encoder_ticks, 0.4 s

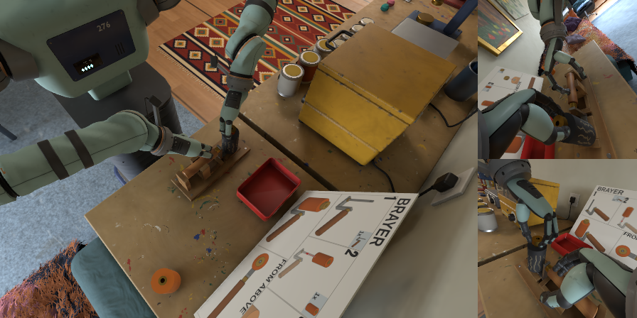R joints 95 51 -86 118 -131 47 -99, 434 41 99, -27 46 -84, 92 38 -9, 40, tips 13 13 104, 18 65 105, 4 65 105. L joints 112 75 -105 121 106 -36 17, 456 129 120, -1 1 -100, -52 85 1, 18, tips 12 -24 104, 18 -53 105, 3 -57 105. Torso joints 221. Base. Camera 735 -134 644, -32 36 -88, 70 71 4
3124,2624,1073,3394,553,2577,919,40,13,13,104,18,65,105,4,65,105,3317,2897,852,3428,3252,1635,2247,18,12,-24,104,18,-53,105,3,-57,105,221,0,0,2048

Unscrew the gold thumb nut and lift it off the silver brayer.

3125,2625,1074,3394,554,2578,919,40,13,13,104,18,65,105,4,65,105,3396,2833,803,3538,2898,1374,3181,4,14,-34,101,17,-45,103,4,-52,103,221,0,0,2048
